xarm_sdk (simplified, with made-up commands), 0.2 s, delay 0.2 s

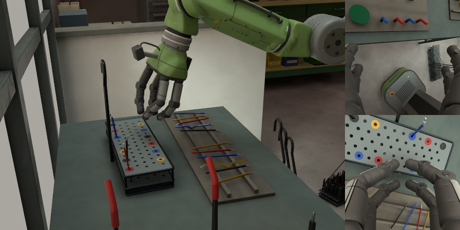R 574 -587 98, 28 -23 -93, -21 -96 18, 8, tips 18 -12 147, 18 12 147, -18 12 146, -18 -12 146. L 602 37 140, 11 -58 -81, -59 -69 41, 126, tips 18 74 147, 18 -74 147, -18 -74 147, -18 74 147. Base. Camera 1078 -1 394, -65 -67 -37, -71 70 -3
right.set_servo_cartesian([574.0, -587.2, 97.8, 169.2, -18.3, -9.0])
right.set_gripper_position(51)
right.move_thumb(18.4, -11.7, 146.8)
right.move_index(18.4, 11.9, 146.5)
right.move_middle(-18.4, 11.8, 146.3)
right.move_ring(-18.4, -12.1, 146.2)
left.set_servo_cartesian([601.5, 37.5, 140.2, 153.0, -24.7, -28.2])
left.set_gripper_position(850)
left.move_thumb(18.4, 74.0, 146.6)
left.move_index(18.4, -74.1, 146.5)
left.move_middle(-18.4, -74.1, 146.5)
left.move_ring(-18.4, 74.1, 146.5)
base.move(0.0, 0.0, 0.0)

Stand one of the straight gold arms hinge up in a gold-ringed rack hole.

right.set_servo_cartesian([540.2, -563.0, 106.6, 152.4, -7.9, 40.4])
right.set_gripper_position(53)
right.move_thumb(18.4, -11.7, 147.0)
right.move_index(18.4, 12.3, 146.7)
right.move_middle(-18.4, 11.7, 146.4)
right.move_ring(-18.4, -12.6, 146.3)
left.set_servo_cartesian([601.4, 37.4, 140.3, 152.9, -24.7, -28.2])
base.move(0.0, 0.1, 0.0)
